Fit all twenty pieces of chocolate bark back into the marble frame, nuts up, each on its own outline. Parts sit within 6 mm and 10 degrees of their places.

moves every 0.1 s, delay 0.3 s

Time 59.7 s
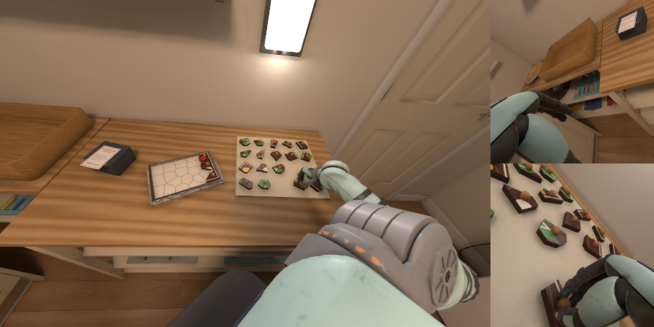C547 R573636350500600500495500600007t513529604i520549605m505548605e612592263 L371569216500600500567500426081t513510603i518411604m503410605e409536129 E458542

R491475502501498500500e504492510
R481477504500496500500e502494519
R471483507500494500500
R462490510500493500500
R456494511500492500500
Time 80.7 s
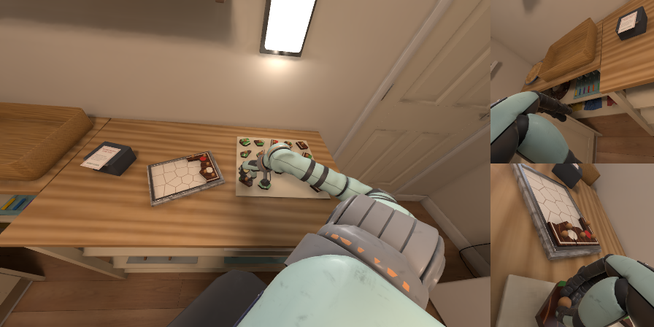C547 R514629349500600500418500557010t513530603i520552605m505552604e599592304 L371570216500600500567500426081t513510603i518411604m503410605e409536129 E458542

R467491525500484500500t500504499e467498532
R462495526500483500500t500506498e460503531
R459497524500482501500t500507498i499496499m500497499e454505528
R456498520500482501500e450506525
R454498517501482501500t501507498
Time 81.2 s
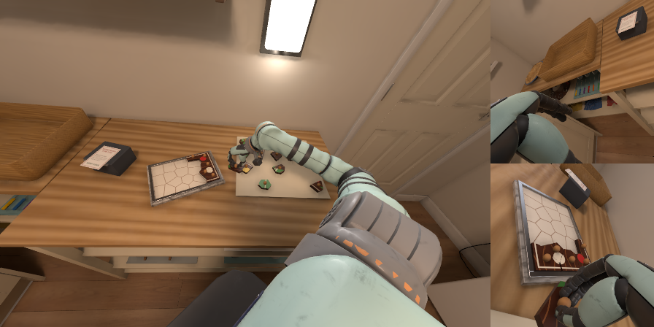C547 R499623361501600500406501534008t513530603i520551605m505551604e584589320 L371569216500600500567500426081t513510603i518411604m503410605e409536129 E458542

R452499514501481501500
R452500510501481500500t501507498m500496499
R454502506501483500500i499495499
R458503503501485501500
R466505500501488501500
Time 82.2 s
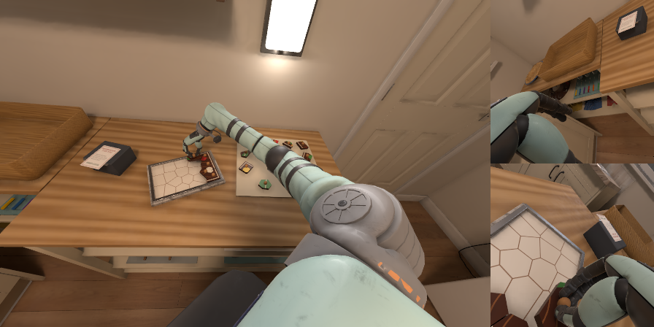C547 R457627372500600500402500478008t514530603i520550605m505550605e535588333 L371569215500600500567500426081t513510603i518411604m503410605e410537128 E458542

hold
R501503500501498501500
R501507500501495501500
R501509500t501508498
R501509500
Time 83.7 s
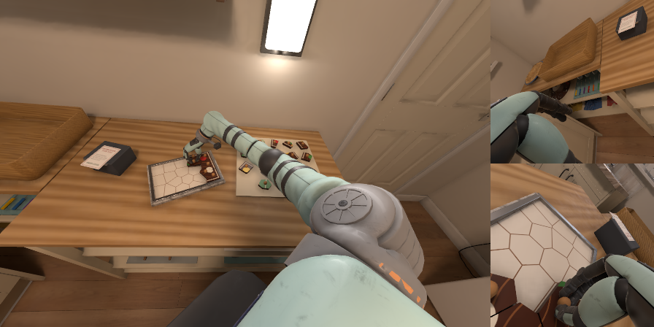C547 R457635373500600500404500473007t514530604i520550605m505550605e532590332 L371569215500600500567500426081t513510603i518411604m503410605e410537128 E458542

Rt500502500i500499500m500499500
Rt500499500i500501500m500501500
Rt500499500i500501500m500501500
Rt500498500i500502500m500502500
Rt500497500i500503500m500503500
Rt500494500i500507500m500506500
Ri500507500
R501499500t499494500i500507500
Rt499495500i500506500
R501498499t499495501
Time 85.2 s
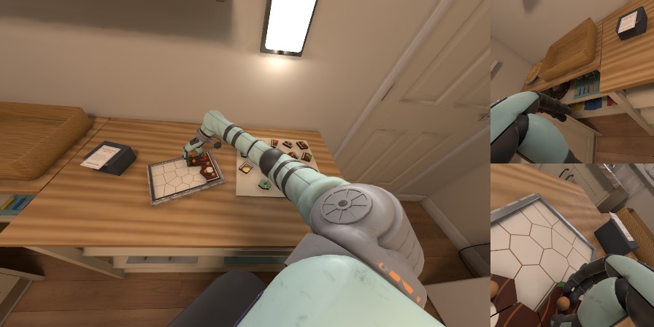C547 R457633373500600500404500473028t513519605i520561605m505558605e533589332 L371569215500600500567500426081t513510603i518411604m503410605e410537128 E458542

R528481499499506500500t501505499i500498500m500498499
R539487499499508500500t500499500i500497500m500501500
R548492499499510500500
R553496499500512500500
R555498499500512500500e552502487
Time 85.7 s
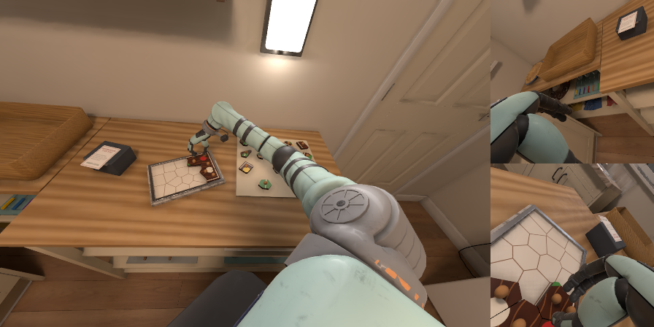C547 R469623372500600501402500482021t513524604i520559605m505556605e547588333 L371569215500600500567500426081t513510603i518411604m503410605e410537128 E458542

R556499499499512500500e549500484
R556500500499512500500
R556500500499512500500
R556499499499513500500
R556499499500513500500
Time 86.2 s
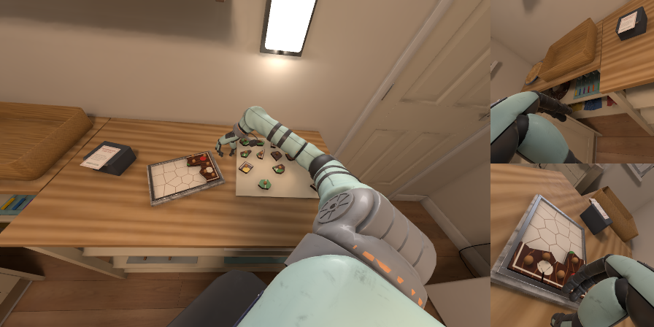C547 R498623372500600501400500505024t512521604i520558605m505558605e576588326 L371569216500600500567500425081t513510603i518411604m503410605e409537128 E458542

R556499499500512500500
R556500499499512500500e532495472
R555502499499512500500
R552505499500512499500
R548507500500511499500
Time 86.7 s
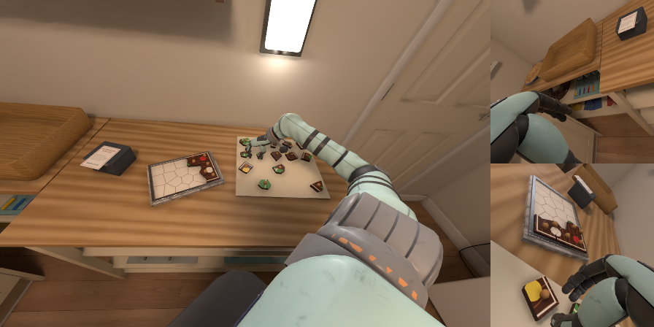C547 R528623372499600500404499528024t512521604i520558605m505558605e598584312 L371569216500600500567500425081t513510603i518411604m503410605e409536129 E458542

R539510500500509499500
R529512499500506499500
R518511499500504499500
R509509500
R503505500500501500500
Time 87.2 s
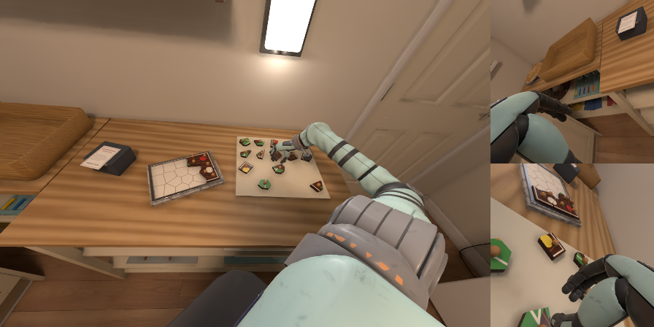C547 R551628372500600500411500545024t512521604i520558605m505558605e607584299 L371569216500600500567500426081t513510603i518411604m503410605e409536129 E458542

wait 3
R501498499
hold
R500498499
hold
hold
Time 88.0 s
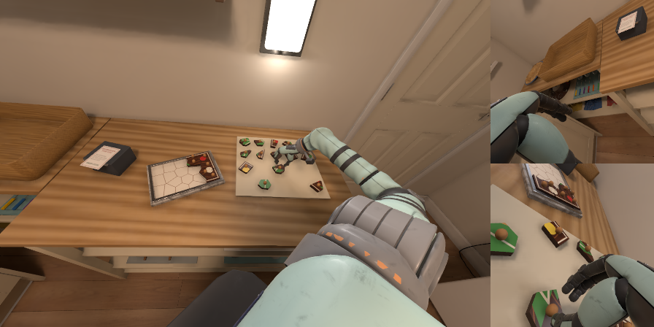C547 R553630372500600500412500547024t512521604i520558605m505558605e607586298 L371569216500600500567500426081t513510603i518411604m503410605e409536129 E458542

R501498499
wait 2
R500503499
R501509499
R501510499
R500509499
R500506499
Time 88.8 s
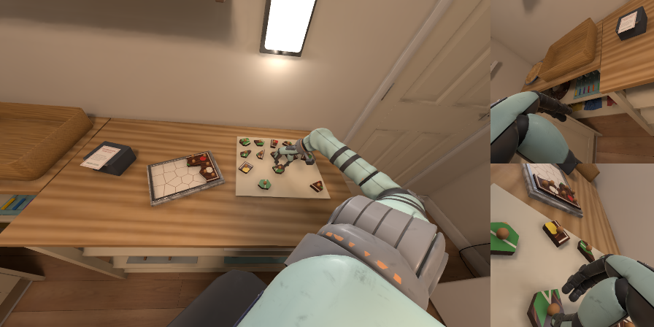C547 R554633372500600500412500547024t512521604i520558605m505558605e606587297 L371569216500600500567500426081t513510603i518411604m503410605e409536129 E458542

R501504499
hold
hold
hold
Rt500504500i500495500m500495500
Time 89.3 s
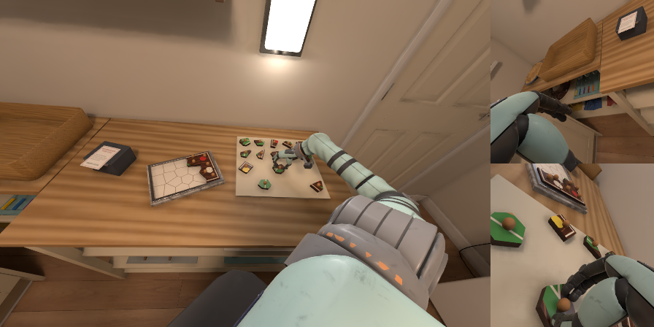C547 R554636371500600500412500547024t512521604i520558605m505558605e605589297 L371569216500600500567500426081t513510603i518411604m503410605e409536129 E458542

hold
Rt500504500i500495500m500494500
Rt500504500i500495500m500494500
Ri500495500m500494500
Rt500504500i500495500
Rt500502500
Rt500503499i500499499m500498499
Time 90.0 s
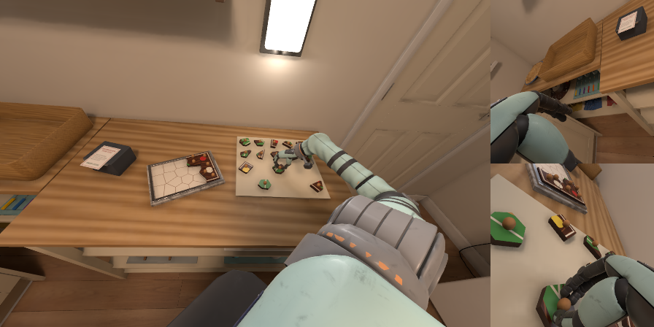C547 R554636371500600500412500547013t513526604i520551605m505551606e605589297 L371569216500600500567500426081t513510603i518411604m503410605e409536129 E458542

Rt501507498i499498499m500497498
Rt501511496i499497498m499495497
R500496499t501510497
R500491499t501510497i499495499m499494498
R499483499i499495499
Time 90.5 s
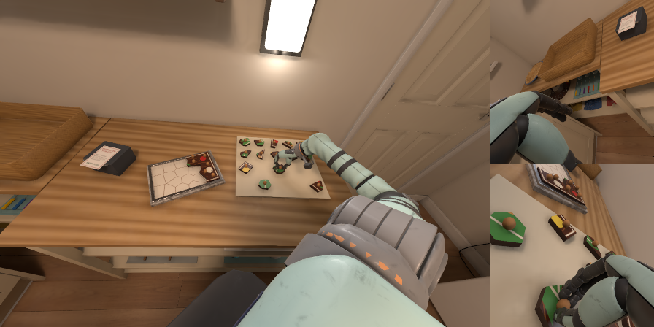C547 R554636371500600500412500547008t513528604i520549605m505548605e605589297 L371569216500600500567500426081t513510603i518411604m503410605e409536129 E458542

R497476499m500495498
R489474498t500508498e502490506
R479477497500501500500t500506499i500496499m500497499
R469482497500502500500t500507498
R459488496500503500500
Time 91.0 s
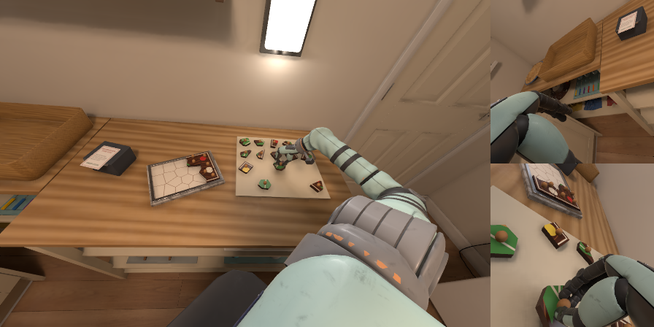C547 R551628371500600500412500547007t513528604i519548605m505548605e607584299 L371569216500600500567500426081t513510603i518411604m503410605e409536129 E458542

R452494494500503501500t500509497m500496498
R448496494500503501500t500509497i499496498m500495497e481505522
R447497494500503501500t500509497i499495498e476508524
R446498494500503501500e472509525
R446498494500503501500e468512524
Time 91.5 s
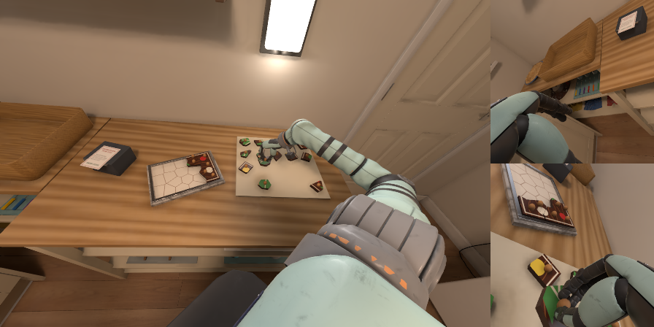C547 R528623369500600500414500551007t513528604i520548605m505548605e601583309 L371569216500600500567500426081t513510603i518411604m503410605e409536129 E458542

R446498494500503501500e463514523
R446498494501503501500e459515521
R446498494501502500500e456515518
R446498493500502500500e452515516
R445499493500503501500
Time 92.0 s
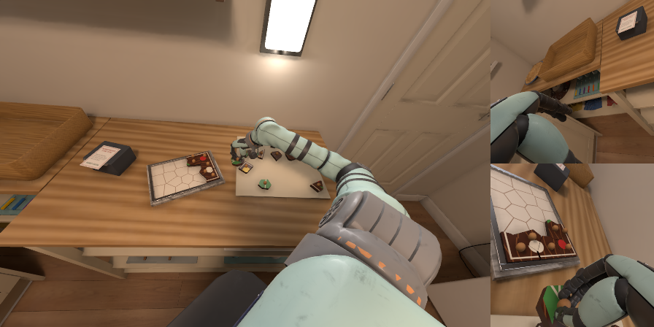C547 R498622366500600500418500557007t513528604i520548605m505548605e583589321 L371569216500600500567500426081t513510603i518411604m503410605e409536128 E458542

R447501494500503501500
R451502494500503501500
R459504495501502501500
R468507496501501500500
R479508497500501500500
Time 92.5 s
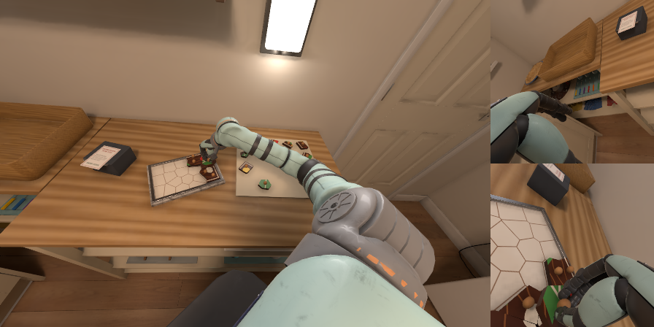C547 R469623363500600499421501561007t513528604i520548605m505548605e557595328 L371569216500600500567500426081t513510603i518411604m503410605e410536128 E458542

R489507498
R496504498t499508498i499496499m500496499
R500501499t499506498i499497499m500497499
hold
hold
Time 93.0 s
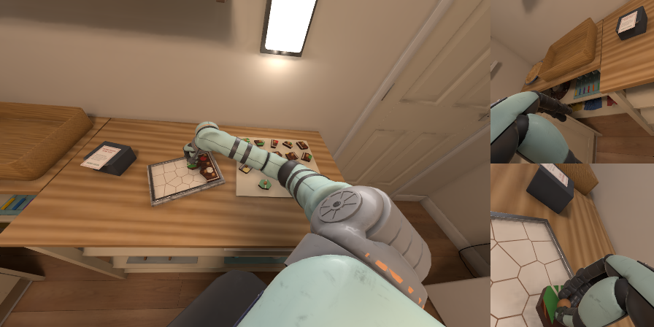C547 R459627362501600500422501562007t513528604i520548605m505548605e547597328 L371569216500600500567500426081t513510603i518411604m503410605e410537128 E458542

hold
R500502500500498501500
R499506501500497501500
R500509501500498500500
R501510500
